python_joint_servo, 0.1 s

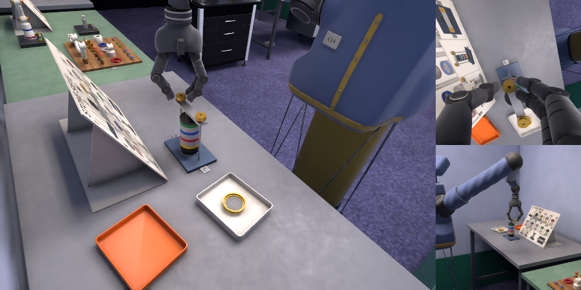R joints 129 29 -121 115 -67 27 14, 683 -119 1003, -1 0 -100, -93 38 1, 30, tips 0 -27 177, 15 25 178, -15 26 178. Torso joints 576. Base. Camera 968 431 1347, -47 -60 -65, -82 56 8
arm.servo_j([2.258, 0.510, -2.113, 2.002, -1.165, 0.468, 0.241])
arm.gripper.move(0.030)
arm.move_thumb(0.000, -0.027, 0.177)
arm.move_index(0.015, 0.025, 0.178)
arm.move_middle(-0.015, 0.026, 0.178)
torso.move(0.576)
base.move(0.000, 0.000, 0.000)

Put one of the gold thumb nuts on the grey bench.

arm.servo_j([2.234, 0.520, -2.079, 1.999, -1.201, 0.459, 0.651])
arm.move_index(0.015, 0.025, 0.177)
arm.move_middle(-0.015, 0.026, 0.177)
